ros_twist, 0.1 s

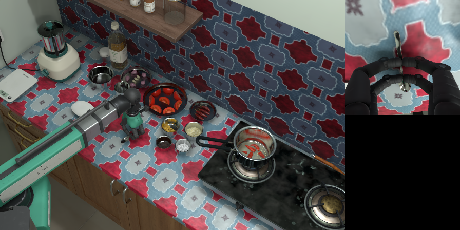R 385 -486 809, -5 7 -100, -84 -54 1, 0, tips 19 -8 128, 18 6 129, -18 8 130, -18 -8 130. Camera -875 -470 2481, 62 -10 -78, -16 -99 0

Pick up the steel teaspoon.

twist: {linear: {x: 0.000, y: 0.000, z: 0.000}, angular: {x: 0.00, y: 0.00, z: 0.00}}
gripper: {position: 0.008}
thumb: {thumb_x: 0.000, thumb_y: -0.040, thumb_z: 0.010}
index: {index_x: 0.000, index_y: 0.055, index_z: 0.010}
middle: {middle_x: 0.000, middle_y: 0.055, middle_z: 0.010}
ring: {ring_x: 0.000, ring_y: -0.055, ring_z: 0.010}
